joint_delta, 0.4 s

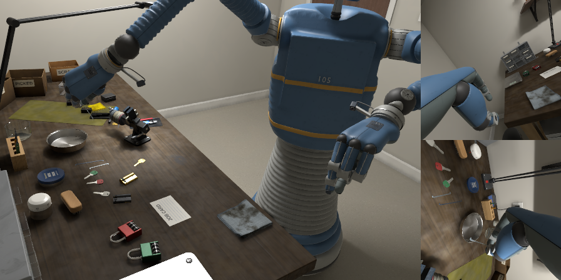R joints 132 24 -25 73 -62 -37 31, 623 -899 178, -51 -50 -70, 80 -58 -16, 0, tips 27 64 198, 30 88 200, 11 71 110, -18 66 98. L joints 101 30 72 88 44 28 -116, 890 15 183, 39 -22 -90, -78 45 -44, 25, tips 27 -39 198, 27 -111 200, 11 -70 120, -18 -65 107. Torso joints 253. Camera 1769 -156 763, -85 -18 -49, -23 97 6

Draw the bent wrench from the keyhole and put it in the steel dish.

R374507484372509515603501t500503500i500498499m500500500r500500500 L501501499501502499499501t500500500i500500500m500500500r500500500
